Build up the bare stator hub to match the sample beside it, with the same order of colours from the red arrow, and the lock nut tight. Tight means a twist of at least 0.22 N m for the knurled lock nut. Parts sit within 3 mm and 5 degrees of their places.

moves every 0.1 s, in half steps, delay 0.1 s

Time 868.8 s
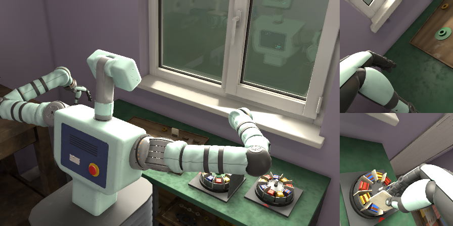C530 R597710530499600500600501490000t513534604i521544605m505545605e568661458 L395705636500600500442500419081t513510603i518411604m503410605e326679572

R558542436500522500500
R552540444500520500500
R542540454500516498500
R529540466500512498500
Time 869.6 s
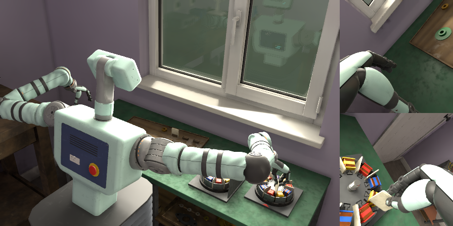C530 R613729514500600500596500471000t513534604i521543605m505546605e567663452 L395705636500600500442500419081t513510603i518411604m503410605e326679572

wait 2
R498496499
R498496499500502498500t504515494
R498500500498510492500
R497502503497516486500
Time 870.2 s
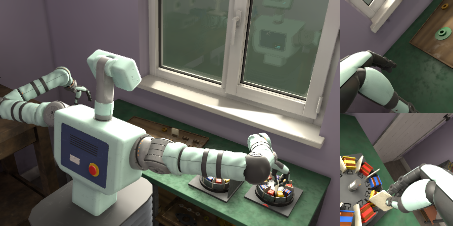C530 R612729514502600500595498469000t513534604i521544606m505545605e567664453 L395705636500600500442500419081t513510603i518411604m503410605e326679572

R496504501
R498506499499504496500
R500506498
R500506498
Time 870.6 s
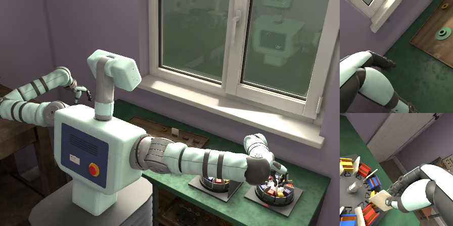C530 R612731514507600498593493463000t513534604i521544606m505545605e568666454 L395705636500600500442500419081t513510603i518411604m503410605e326679572

R500504498
R498504499
R498504499
R500504498
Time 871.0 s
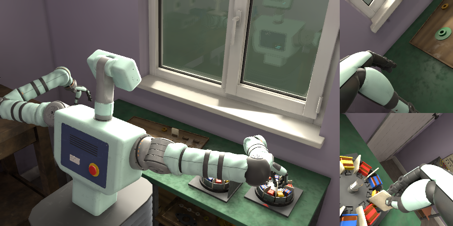C530 R612732514507600498593493463000t513534604i521544606m505545605e568667455 L395705636500600500442500419081t513510603i518411604m503410605e326679572

R500504498
R498502499
R498502500
R500504500t503515494i496490496
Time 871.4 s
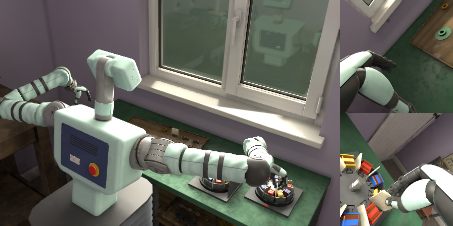C530 R612734514507600498593493463000t513534604i521544606m505545605e568668455 L395705636500600500442500419081t513510603i518411604m503410605e326679572

R500506498
R500506498
R500508498
R500508498i499491496
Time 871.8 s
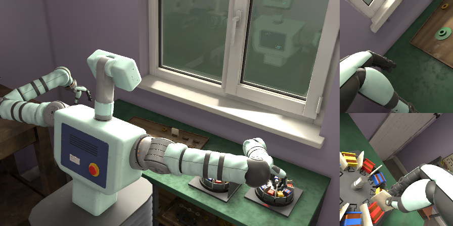C530 R612736514507600498593493463000t513534604i519544606m505545605e568669455 L395705636500600500442500419081t513510603i518411604m503410605e326679572

R500508498
R498510499
R498510499
R500508500
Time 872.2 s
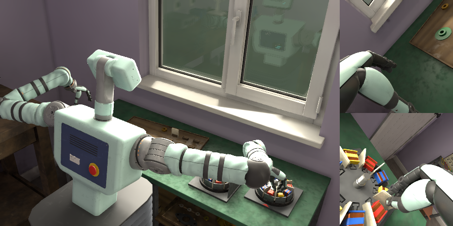C530 R612738514507600498593493463000t513534604i520544606m505545605e568670456 L395705636500600500442500419081t513510603i518411604m503410605e326679572

hold
hold
hold
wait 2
R498498499
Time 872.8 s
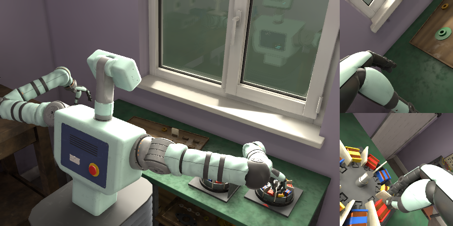C530 R612739514507600498593493463000t513534604i521544605m505545605e568671456 L395705636500600500442500419081t513510603i518411604m503410605e326679572

hold
hold
hold
Rt501508497i498495498m500497499
R498498499500498500500t501500500i500499500m500499500
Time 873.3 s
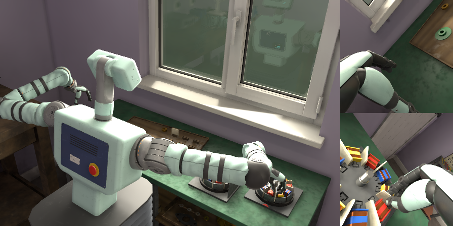C530 R612739514507600498593493463000t513534604i520544606m505546605e568671456 L395705636500600500442500419081t513510603i518411604m503410605e326679572

Rt500499500i500501500m500501500
R500496498500500500500t500499500i500502500m500502500
Rt500498500i500502500m500503500
Rt500498500i500503500m500503500
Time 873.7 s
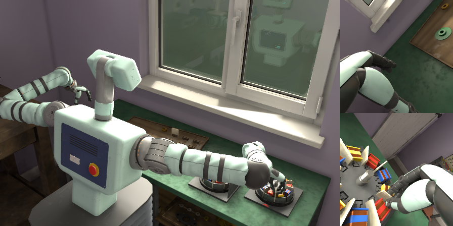C530 R612739514507600498593493464003t513532605i521546606m505548605e568671456 L395705636500600500442500419081t513510603i518411604m503410605e326679572

Rt500496500i500505500m500504500
R498494500m500502500
R498478500
R498460499
